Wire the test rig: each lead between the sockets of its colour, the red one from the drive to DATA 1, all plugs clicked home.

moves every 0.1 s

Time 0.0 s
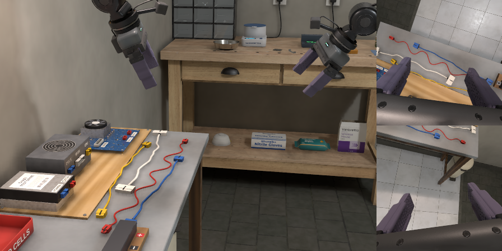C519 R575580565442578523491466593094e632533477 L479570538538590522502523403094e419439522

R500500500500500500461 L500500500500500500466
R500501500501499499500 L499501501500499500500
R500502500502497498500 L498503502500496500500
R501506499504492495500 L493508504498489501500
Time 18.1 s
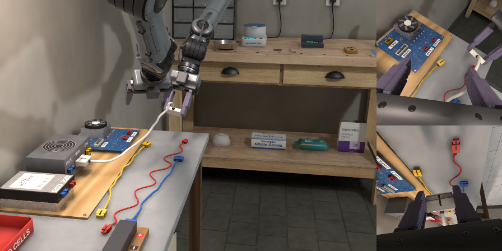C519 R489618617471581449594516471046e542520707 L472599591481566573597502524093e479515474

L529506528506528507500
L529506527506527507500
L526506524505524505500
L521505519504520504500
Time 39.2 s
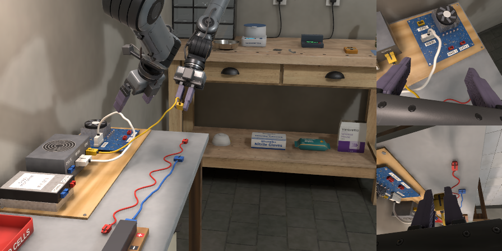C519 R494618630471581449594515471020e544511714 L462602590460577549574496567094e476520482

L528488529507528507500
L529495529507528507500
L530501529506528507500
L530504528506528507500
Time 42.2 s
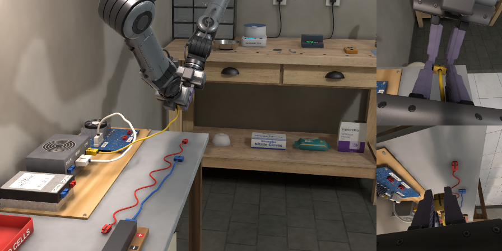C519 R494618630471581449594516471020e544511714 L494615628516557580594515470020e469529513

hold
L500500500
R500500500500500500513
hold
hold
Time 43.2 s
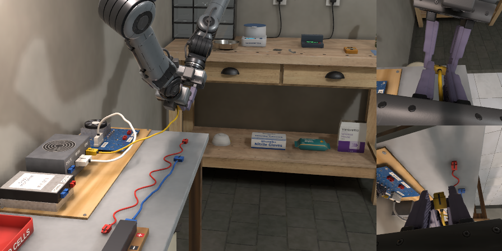C519 R495617631471581449594515471033e544510715 L494615628516557580594515470019e469529513

R507481516 L497496495500499500500
R509481523 L492494491499496499500
R509484527 L486492488498491498500
R507490527 L476491489495484495500
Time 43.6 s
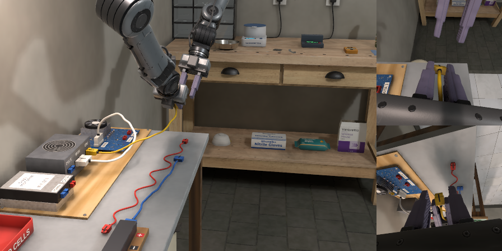C519 R498609640471581449594516471033e550501721 L490613624512558580596513477019e468527508

R505497523 L468491490493478493500
R503500515 L463492491492474493500
R502500507 L462493490492472492500
L461492490492472492500
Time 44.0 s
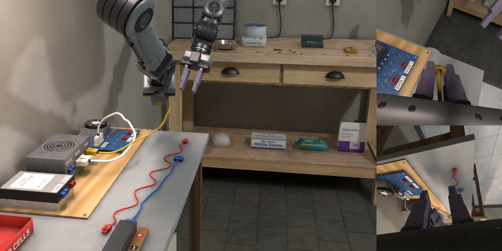C519 R500608647471581449594515471033e553496723 L475609620490567573599500514019e470526502

L461493490492472492500
L462496490492472492500
L463498489491472492500
L463502489491472492500
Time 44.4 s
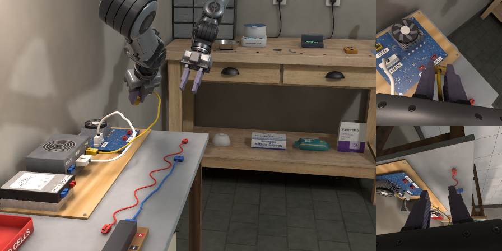C519 R500608647471581449594516471033e553496723 L458607615471578555584493554019e471527501

L463505489491472492500
L464507488491472492500
L464507488491472492500
L465507489492472492500
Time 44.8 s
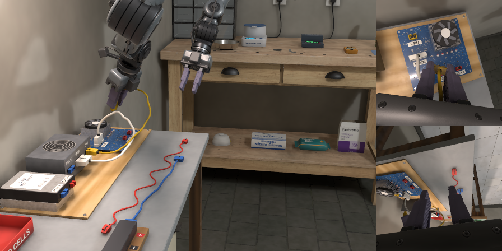C519 R500608647471581449594516471033e553496723 L442610609463588530552494585019e474532509

L467508489492473492500
L470512491493478493500
L473517494495483495500
L477523498497490498500
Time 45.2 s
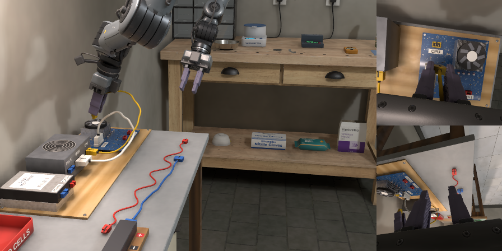C519 R500608647471581449594516471033e553496723 L428615605466594508520499598019e477536522

L481526501498496499500
L484525502
L488521502
L492514501
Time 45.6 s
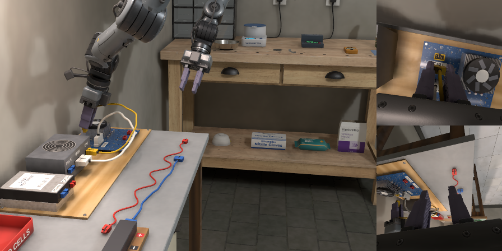C519 R500608647471581449594516471033e553496723 L421626606467594505516501599019e474534532

R500500500 L496506501
hold
L500501500
hold
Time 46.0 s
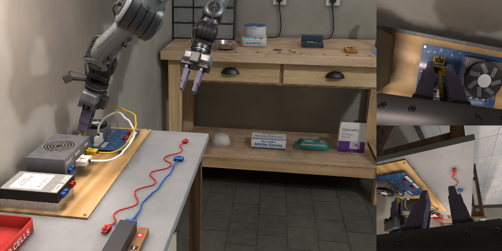C519 R500608647471581449594516471033e553496723 L420628606467594505516500599019e474533533

hold
L496502501
L492504501
L493505502501500501500
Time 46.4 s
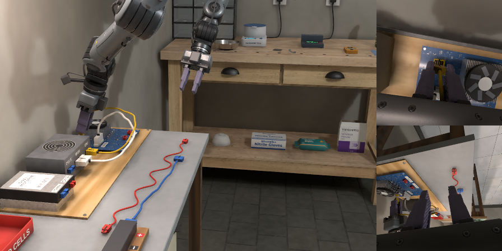C519 R500608647471581449594516471033e553496723 L418629606467594505516500599019e473533535

L495505501
L498505500
L499505501
L500506501
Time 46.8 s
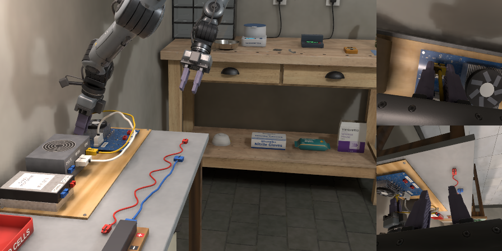C519 R500608647471581449594516471033e553496723 L417631607466594506516500599019e473532537

L500505500
L501506498
L502508498499500499500
L504512496
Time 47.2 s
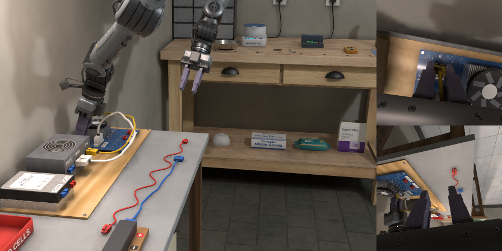C519 R499608647471581449594516471033e553496723 L417633607466594506516500599019e473532539

L506515495499500498500
L508517493498500498500
L510519492
L510520492498501497500
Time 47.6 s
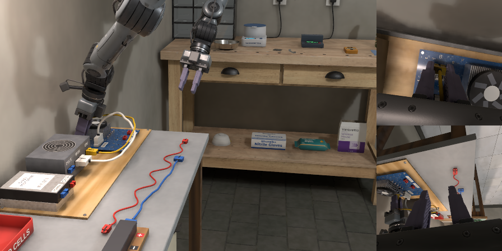C519 R499608647471581449594516471033e553496723 L417634607466594505516500599020e474532540

L510519492
R503500500 L507512495499500498500
L503505498500500499500
L501501499
